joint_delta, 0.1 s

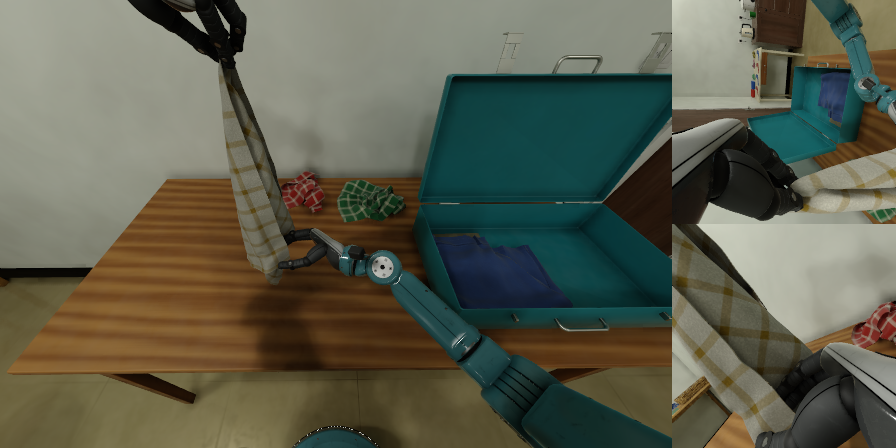R joints 32 11 -43 89 80 -31 28, 475 117 159, -27 95 -17, 96 27 -1, 36, tips 15 21 125, 21 73 125, 4 73 125. L joints 102 38 -41 100 96 -87 -48, 503 136 521, 65 -11 -75, 16 99 0, 0, tips 14 -39 125, 21 -52 126, 4 -51 125. Torso joints 285. Base. Head 0 46. Camera 158 0 582, 70 0 -72, 0 -100 0

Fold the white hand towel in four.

R500500500500500500500499t500500499i500500500m500500500 Lt502487496i499510496m500502499 B500500500 E500500
